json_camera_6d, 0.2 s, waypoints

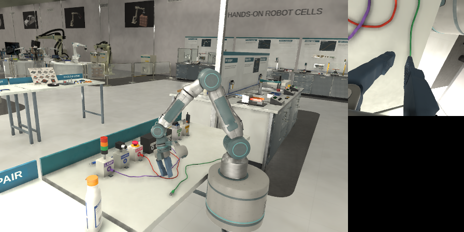R -24 318 1303, 22 97 7, 75 -13 -65, 27. Base. Camera 736, 4 -96 -27
{"arm": {"position": [-0.024, 0.318, 1.303], "rotation": [0.622, -0.197, 0.758, 0.750, -0.129, -0.648], "gripper": 0.027}, "base": [0.000, 0.000, 0.000]}

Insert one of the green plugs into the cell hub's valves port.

{"arm": {"position": [-0.022, 0.336, 1.255], "rotation": [0.499, -0.218, 0.839, 0.826, -0.173, -0.536], "gripper": 0.027}, "base": [0.000, 0.000, 0.000]}
